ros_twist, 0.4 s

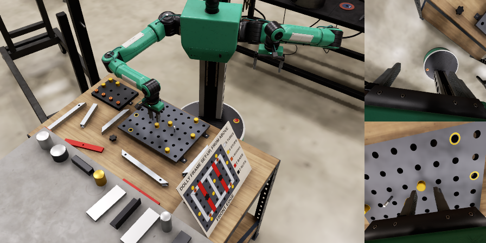R 614 -197 100, 1 0 -100, -41 -91 -1, 38. L 383 335 331, 0 0 -100, 0 -100 0, 110. Base. Camera 1780 252 1411, -66 -17 -74, -22 97 -3

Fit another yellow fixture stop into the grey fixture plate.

right_twist: {linear: {x: -0.115, y: -0.178, z: 0.030}, angular: {x: -0.02, y: 0.01, z: 0.00}}
right_gripper: {position: 0.042}
left_twist: {linear: {x: -0.001, y: -0.002, z: 0.001}, angular: {x: 0.00, y: 0.00, z: 0.00}}
left_gripper: {position: 0.110}
cmd_vel: {linear: {x: 0.000, y: 0.000}, angular: {z: 0.000}}
